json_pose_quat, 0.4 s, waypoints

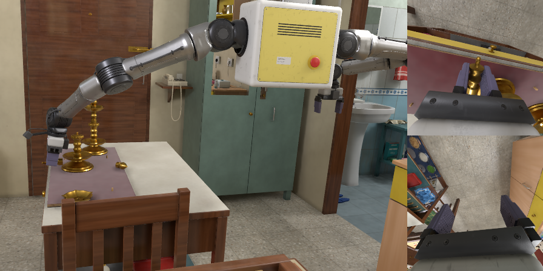R 260 -366 288, 0 0 -100, 0 -100 0, 94. L 242 800 75, -2 18 -98, 99 12 0, 25. Base. Camera -1295 629 560, 94 -26 -23, -25 -97 6
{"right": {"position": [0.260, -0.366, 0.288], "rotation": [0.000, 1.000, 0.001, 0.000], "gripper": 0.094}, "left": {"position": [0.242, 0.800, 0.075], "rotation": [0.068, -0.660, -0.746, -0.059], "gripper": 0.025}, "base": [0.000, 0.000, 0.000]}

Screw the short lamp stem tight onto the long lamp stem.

{"right": {"position": [0.260, -0.365, 0.288]}, "left": {"position": [0.263, 0.814, 0.103], "rotation": [0.047, -0.540, -0.833, -0.110], "gripper": 0.000}}
